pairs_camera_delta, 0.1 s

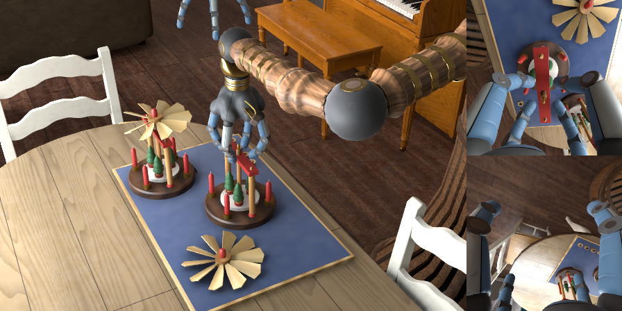R -60 -431 1969, 3 83 56, 7 56 -83, 195, tips 0 -110 179, 109 0 179, 0 109 179, -109 0 179. L 14 -16 1547, 2 83 56, -40 52 -76, 53, tips 0 36 178, 37 0 179, 1 -36 179, -36 0 178. Camera 1055, -3 -83 -56

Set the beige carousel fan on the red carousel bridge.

R: position x=+0 y=+0 z=+0 rotation rx=+0.0 ry=+0.0 rz=+0.1 | L: position x=+1 y=-25 z=-25 grip=-1 thumb thumb_x=+0 thumb_y=+0 thumb_z=+0 index index_x=+0 index_y=+1 index_z=+0 middle middle_x=+0 middle_y=+0 middle_z=+0 ring ring_x=-1 ring_y=+0 ring_z=-1
